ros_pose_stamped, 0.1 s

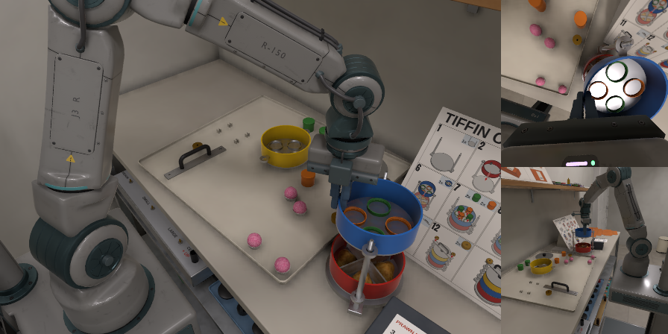R 449 -193 186, 0 -1 -100, 50 -87 1, 3. Base. Camera 55 -482 668, 45 62 -64, 79 -62 -5
pose: {position: {x: 0.4486, y: -0.1925, z: 0.1862}, orientation: {x: 0.966, y: 0.258, z: -0.001, w: 0.004}}
gripper: {position: 0.0031}
base: {forward: 0.0000, left: 0.0000, turn_left: 0.000}

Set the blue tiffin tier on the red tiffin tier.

pose: {position: {x: 0.4493, y: -0.1917, z: 0.1681}, orientation: {x: 0.966, y: 0.258, z: 0.000, w: 0.006}}
gripper: {position: 0.0000}
